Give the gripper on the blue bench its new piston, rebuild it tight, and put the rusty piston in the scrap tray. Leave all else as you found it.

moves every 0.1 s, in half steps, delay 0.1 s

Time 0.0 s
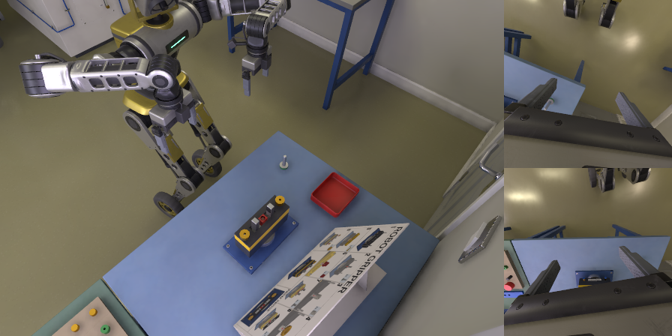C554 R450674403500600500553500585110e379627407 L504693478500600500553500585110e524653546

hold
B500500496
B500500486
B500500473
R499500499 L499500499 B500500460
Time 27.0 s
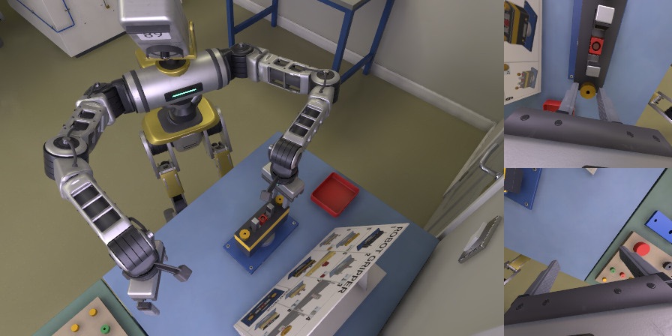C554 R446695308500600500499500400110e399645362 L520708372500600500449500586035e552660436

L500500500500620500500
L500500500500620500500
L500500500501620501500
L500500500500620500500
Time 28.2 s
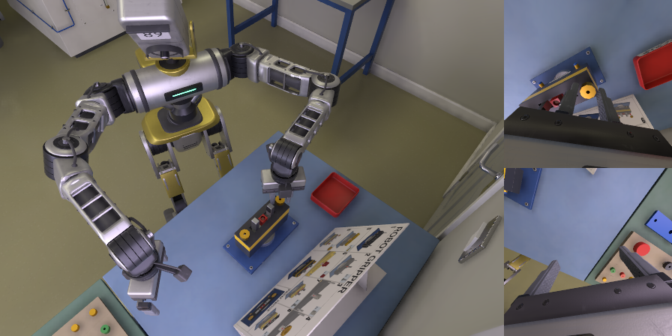C554 R446695308500600500499500400110e398645362 L520708372500600500599500510035e552662436

L500500500500450500479
L500500500500400500500
L500500500500382500500
L500500500500380500500
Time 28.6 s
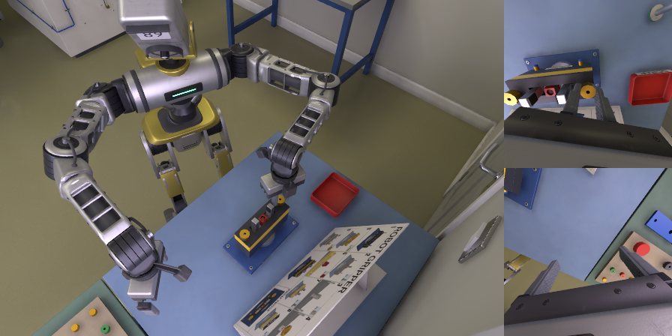C554 R446695308500600500499500400110e398645362 L520708372500600500584500554026e552662436

L500500500500380500500e500488503
L500500500500380500500
L500500500500380500500
L500500500500380500500
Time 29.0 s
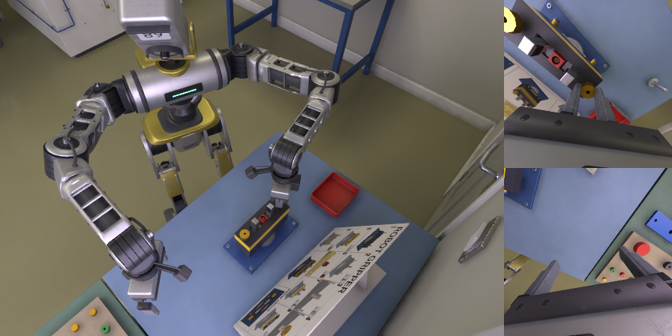C554 R446695308500600500499500400110e399645362 L520708372500600500499500600026e552660436

L500500500500380500500
L500500500500380500500
L500500500500380500500
L500500500500380500500
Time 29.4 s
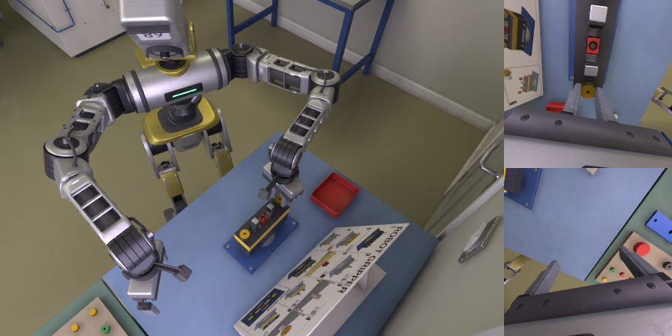C554 R446695308500600500499500400110e399645362 L520708372500600500428500570026e552659436

L500500500500380500500
L500500500500380500500e500488503
L500500500500380500500
L500500500500380500500
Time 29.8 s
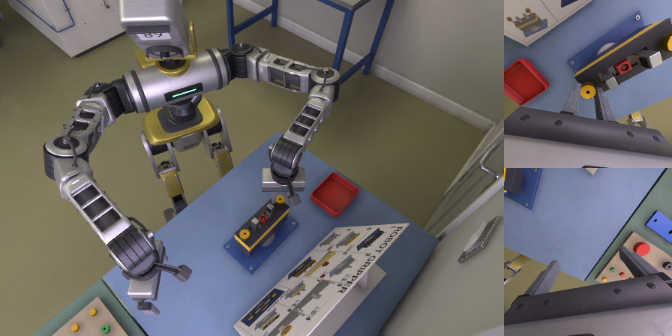C554 R447695308500600500499500400110e399645362 L520708372500600500401500488026e552658436

L500500500500380500500
L500500500500380500500
L500500500500380500500
L500500500500380500500
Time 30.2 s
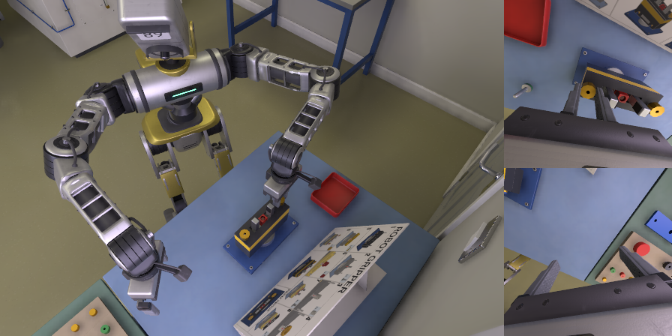C554 R446695308500600500499500400110e399645362 L520708372500600500458500409026e552656437

L500500500500380500500e497486500
L500500500500380500500
L500500500500380500500
L500500500500388500500
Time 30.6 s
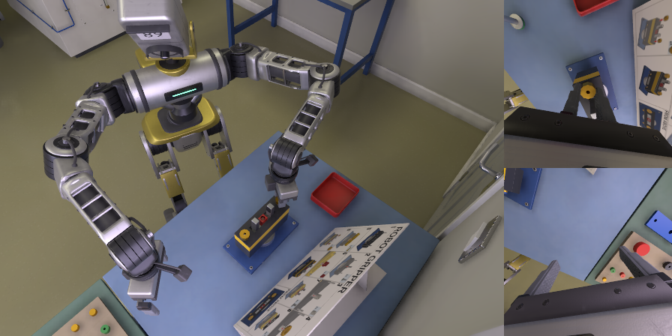C554 R446695308500600500499500400110e398645362 L520708372500600500534500406026e552654437

L500500500500430500500
L500500500500484500510
L500500500500546500509
L500500500500594500500
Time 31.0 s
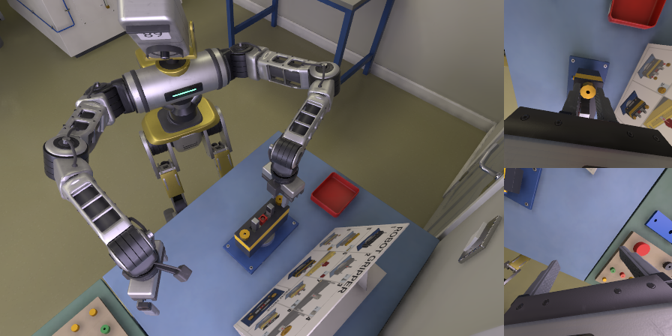C554 R446695308500600500499500400110e398645362 L520708372500600500558500418035e551654437

L500500500500616500500
L500500500500620500500
L500500500500620500500
L500500500500620500500e500502500
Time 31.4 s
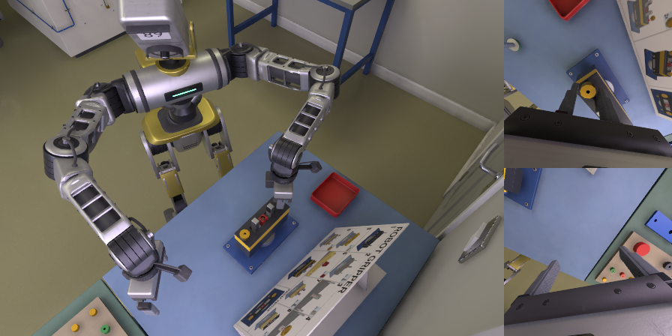C554 R446695308500600500499500400110e398645362 L520708372500600500485500401035e552656437

L500500500500620500500
L500500500500620500500
L500500500500620500500
L500500500500618500500
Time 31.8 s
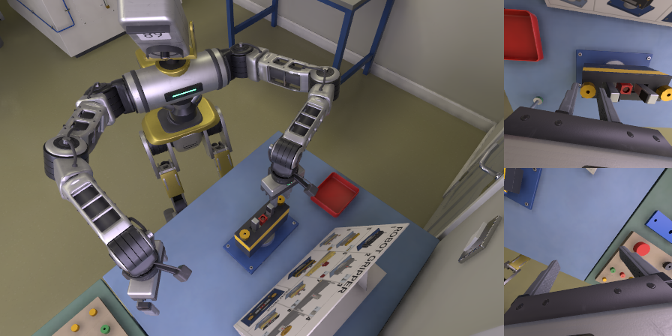C554 R446695308500600500499500400110e399645362 L520708372500600500413500450035e552657436

L500500500500618500500
L500500500500620500500
L500502500500620500500
L500500500500620500500e501500501
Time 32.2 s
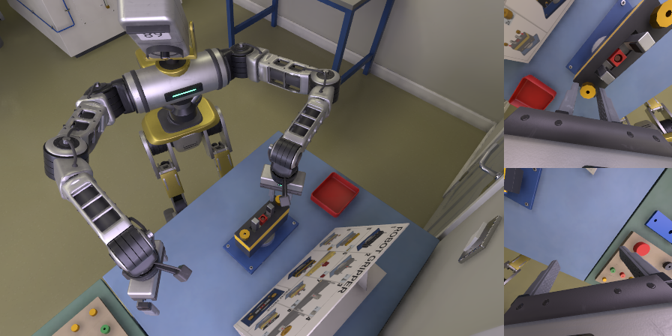C554 R446695308500600500499500400110e399645362 L520708372500600500407500536035e552659436

L500500500500620500500
L500500500500620500500
L500500500500620500500
L501500499500620500500
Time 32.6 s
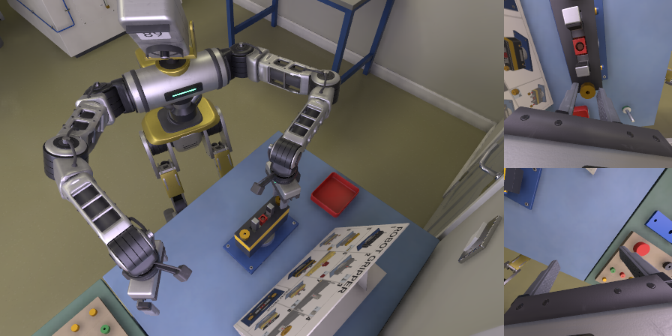C554 R446695308500600500499500400110e398645362 L520708372500600500481500598035e552660436

L500500500501620501500
L500500500501620501500
L500500500500620500500
L500500500500620500500
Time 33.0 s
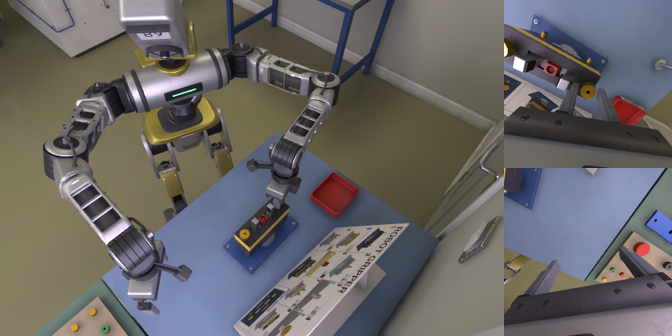C554 R446695308500600500499500400110e398645362 L520708372500600500556500583035e552661436

L500500500500618500500e499498499
L500500500500610500500
L500500500500570500500
L500500500500518500479
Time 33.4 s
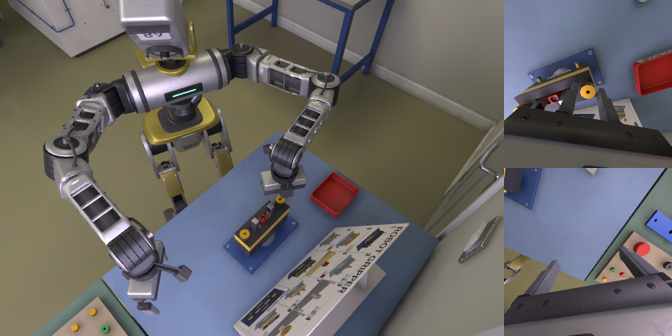C554 R446695308500600500499500400110e398645362 L520708372500600500599500512035e552662436

L500500500500454500500
L500500500500406500500
L500500500500384500500
L500500500500380500500
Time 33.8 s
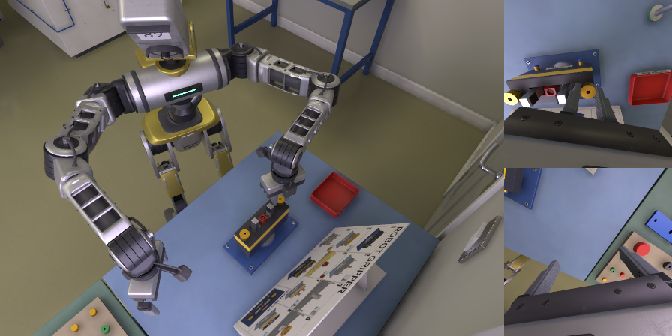C554 R446695308500600500499500400110e399645362 L520708372500600500584500554027e552662436

L500500500500380500500
L500500500500380500500e500486503
L500500500500380500500
L500500500500380500500
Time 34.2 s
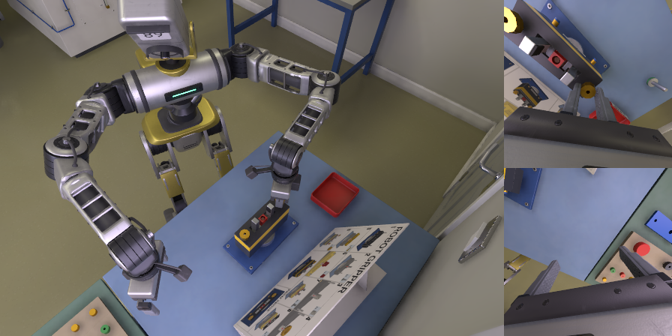C554 R446695308500600500499500400110e399645362 L520708372500600500510500600027e552660436

L500500500500380500500
L500500500500380500500
L500500500500380500500
L500500500500380500500
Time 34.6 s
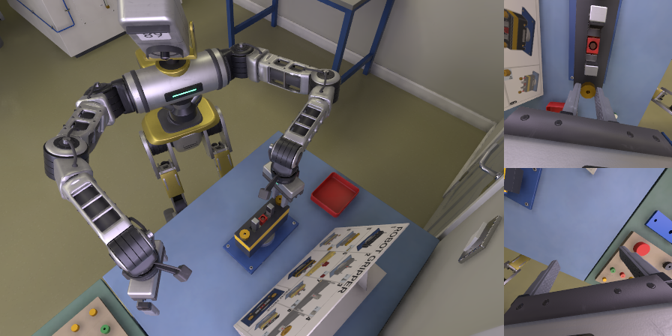C554 R446695308500600500499500400110e399645362 L520708372500600500428500570027e552659436

L500500500500380500500
L500500500500380500500
L500500500500380500500
L500500500500380500500e499488501
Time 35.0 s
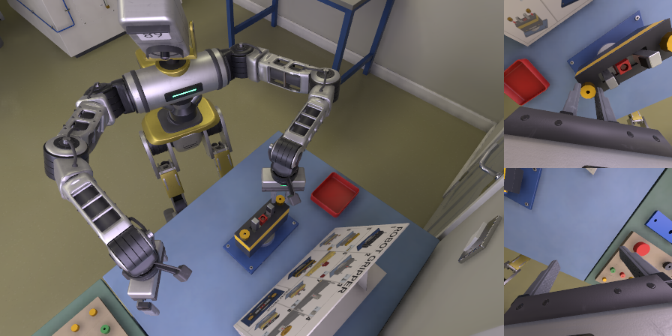C554 R446695308500600500499500400110e399645362 L520708372500600500401500488027e552658436

L500500500500380500500
L500500500500380500500
L500500500500380500500
L500498500500380500500
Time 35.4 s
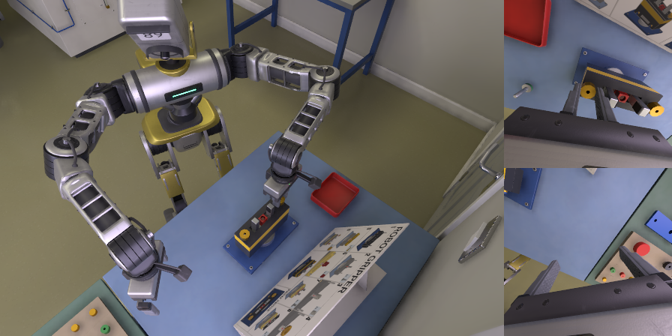C554 R446695308500600500499500400110e399645362 L520708372500600500458500409027e552656437

L500496500500380500500
L500496500500380500500e497486500
L500494500500380500500
L500494500500388500500
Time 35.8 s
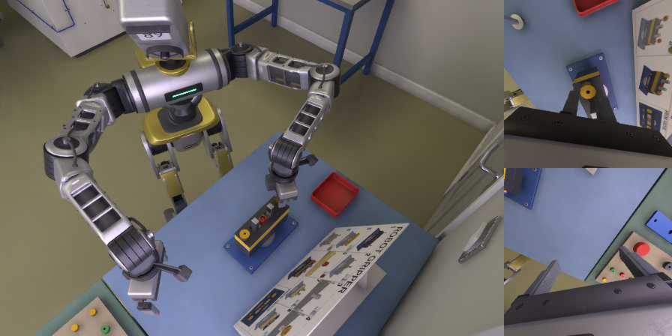C554 R447695308500600500499500400110e399645362 L520708372500600500534500406027e552655437

L500494500500430500500
hold
L500500500500496500500
hold
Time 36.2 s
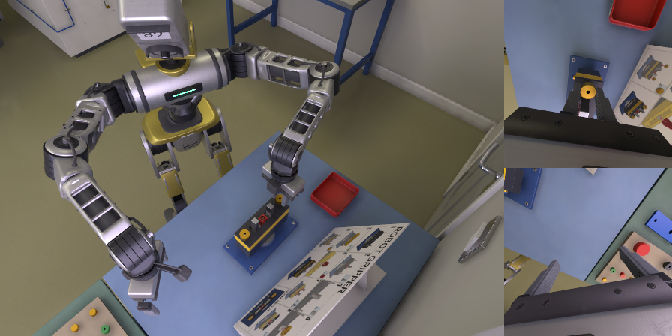C554 R446695308500600500499500400110e398645362 L520707372500600500570500428027e551653437

hold
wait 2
L500484500
L500466503500508500500
L492448512500544500500
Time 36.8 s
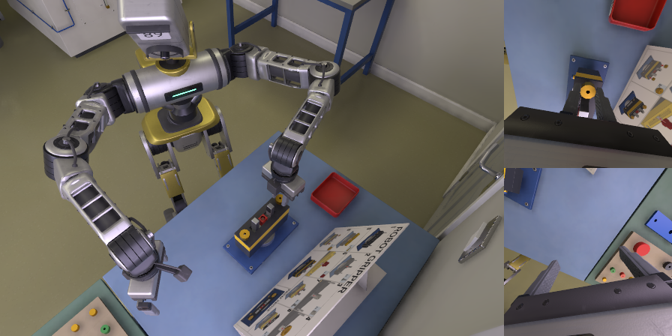C554 R446695308500600500499500400110e398645362 L520705372500600500569500428027e551652437

L484442527500584500500
L467458550500606500500
L454482572500610500500
L449496585500610500500e519500531
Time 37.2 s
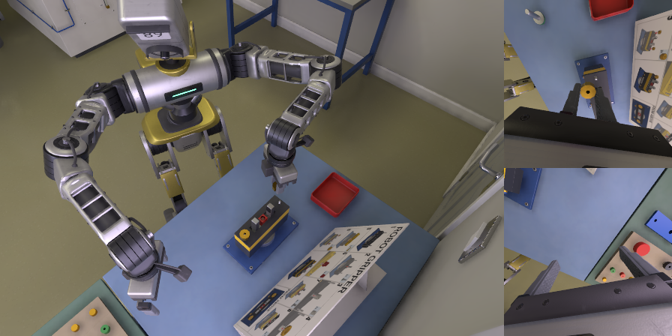C554 R446695308500600500499500400110e398645362 L516695378500600500524500403027e552649440

L448500589501610499500e518500529
L446502587503612500500e514504522
L448508583503612500500
L454520575501610501500
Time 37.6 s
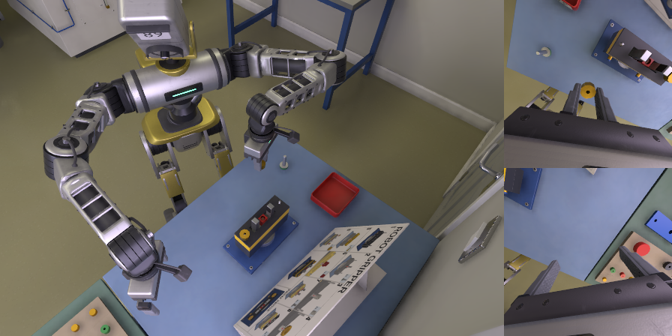C554 R446695308500600500499500400110e399645362 L505695396501600500444500417027e556650446

L461532564501610501500
L468548552501612501500
L473560539501612501500
L483572526500610500500e506546495
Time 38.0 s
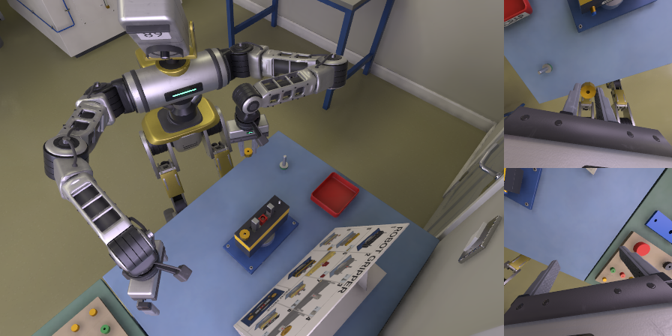C554 R446695308500600500499500400110e399645362 L496703411500600500400500497027e558658447

L490584516500610500500e500546494
L495594510500610500500e504554499
Re500500500 L498598504500608500500e501556499
L500584500500592500500
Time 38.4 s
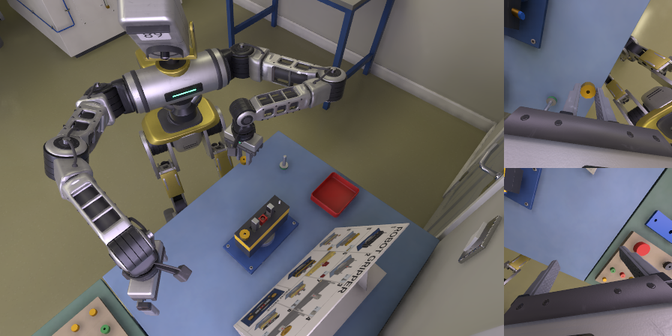C554 R446695308500600500499500400110e399645362 L494720414500600500423500564027e559666446

L500566500500570500500
L500542500500540500500
L500524500
L500514500
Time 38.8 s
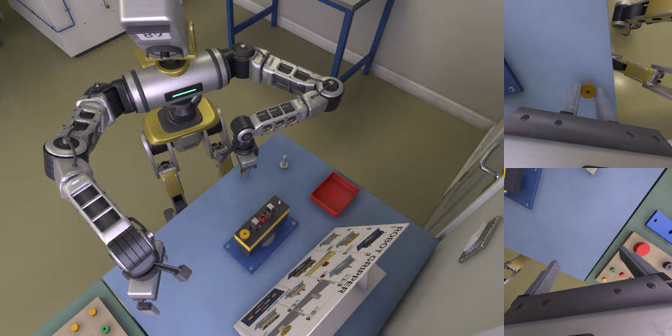C554 R446695308500600500499500400110e398645362 L494735415500600500466500594027e559675446

L500514500
L500508500
hold
hold
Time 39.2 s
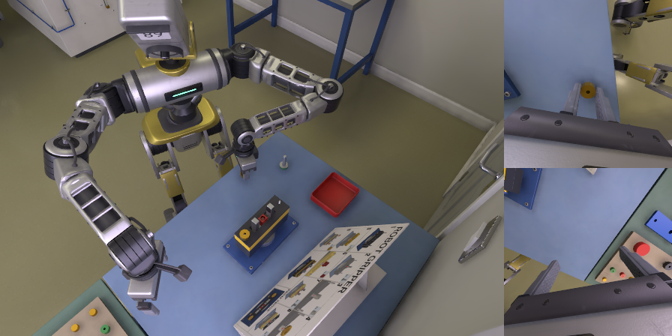C554 R446695308500600500499500400110e398645362 L494737415500600500466500594027e559676446

L500500500
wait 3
L500500500500500500510
L500502500500500500508
hold
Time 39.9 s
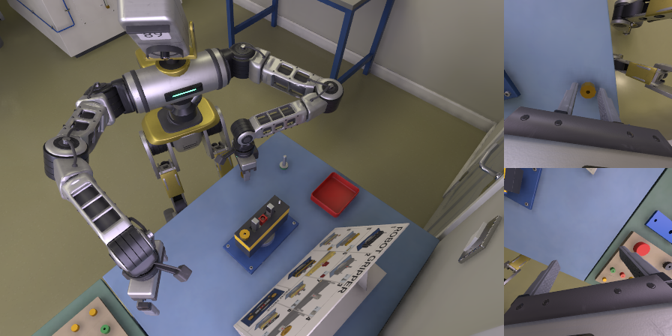C554 R446695308500600500499500400110e398645362 L494737415500600500466500594037e559676446

hold
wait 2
L499492501
L499474501
L500450500500510500500
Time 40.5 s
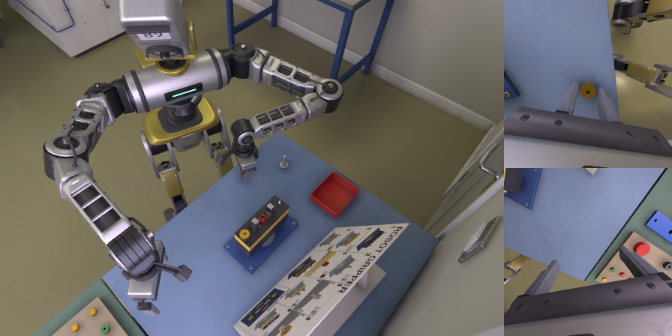C554 R446695308500600500499500400110e398645362 L494737415500600500466500594035e559676446

L500424500500532500500
L500404497500550500500
L502394496500558500500
L501394486500564500500
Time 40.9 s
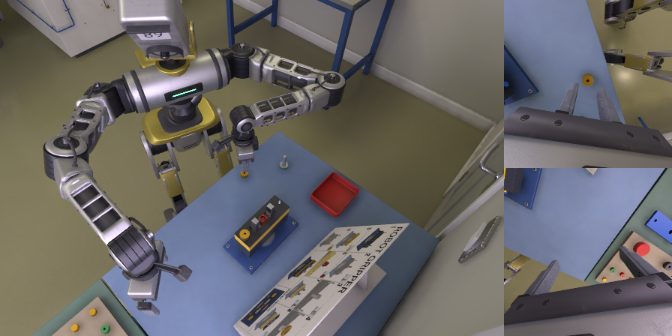C554 R446695308500600500499500400110e399645362 L494721415500600500486500599035e559667446

L499402469500572500500
L501414446501576499500
L501436422501578499500e469472458
L500458404503574500500e464468457
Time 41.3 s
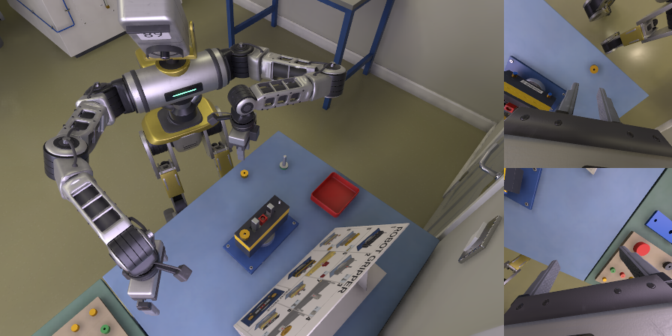C554 R446695308500600500499500400110e399645362 L494700408500600499538500593035e556658442

L504480395500568500500e460476455
L503494391500564500500
L504502390499560499500
L503504388499558499500
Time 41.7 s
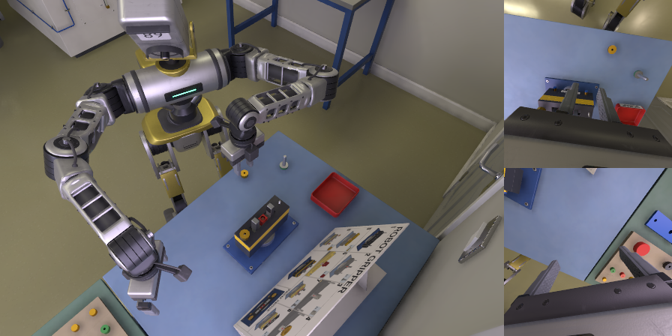C554 R446695308500600500499500400110e399645362 L494694387500600501579500561035e548654432

L503504388497558500500
L503504391499560501500
L504504390499560499500
L503516398499560499500
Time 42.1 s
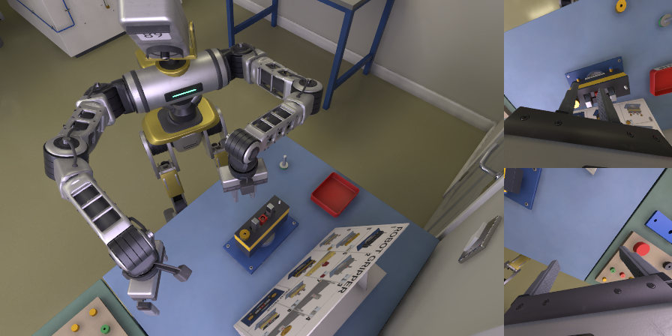C554 R447695308500600500499500400110e399645362 L495694360499600501599501516035e530655417

L502540421499560499500
L503562449497552500500
L503570476496528498500
L502560493
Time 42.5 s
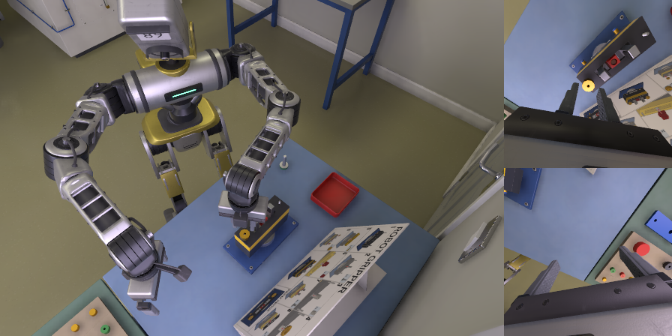C554 R446695308500600500499500400110e399645362 L495701346499600501598501478035e521658412

L501534499499500499500
L501510499500500500479
hold
L500500500
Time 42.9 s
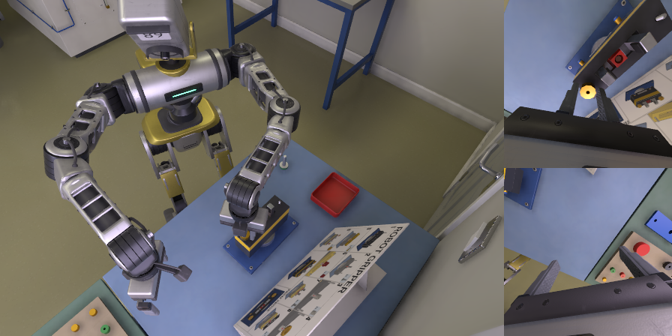C554 R446695308500600500499500400110e399645362 L495709345500600500597500475027e522662412

hold
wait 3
L500500500500450500500
L500500500500400500500
L500500500500382500500
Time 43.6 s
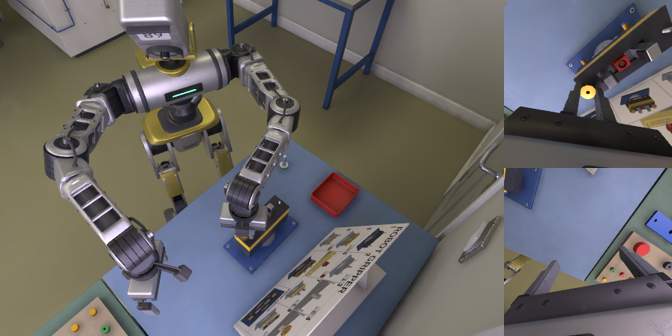C554 R446695308500600500499500400110e399645362 L495709345500600500599500511026e522662412

L500500500500380500500
L500500500500380500500
L500500500500380500500
L500500500500380500500
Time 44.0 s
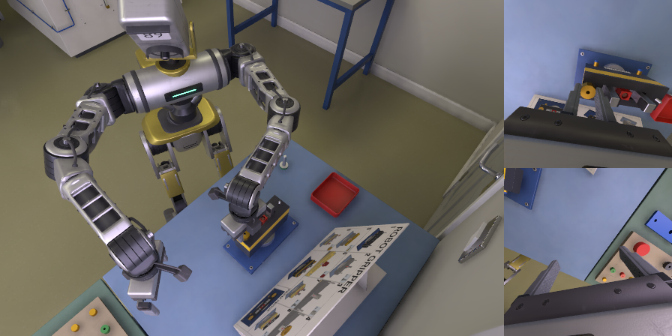C554 R446695308500600500499500400110e399645362 L495709345500600500563500578026e522662412

L500500500500380500500
L500500500500380500500
L500500500500380500500
L500500500500380500500
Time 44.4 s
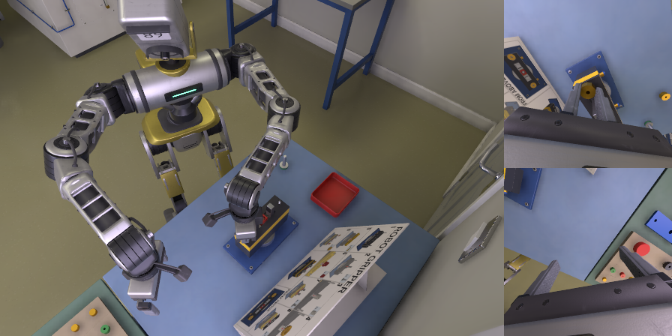C554 R446695308500600500499500400110e399645362 L495709345500600500468500595026e522662412

L500500500500380500500
L500500500500380500500
L500500500500380500500
L500500500500380500500
